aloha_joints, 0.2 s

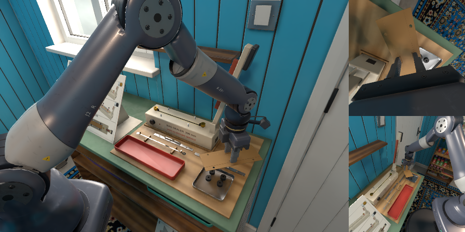R joints 63 57 73 0 50 14, 303 -469 85, 0 1 -100, -98 -22 -1, 35. Torso joints 584. Base. Camera -168 -311 600, 81 4 -59, 1 -100 -6
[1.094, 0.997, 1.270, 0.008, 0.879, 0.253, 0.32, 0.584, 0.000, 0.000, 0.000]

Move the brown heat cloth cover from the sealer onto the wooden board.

[1.105, 1.074, 1.127, -0.004, 0.939, 0.023, 0.24, 0.584, 0.000, 0.000, 0.000]
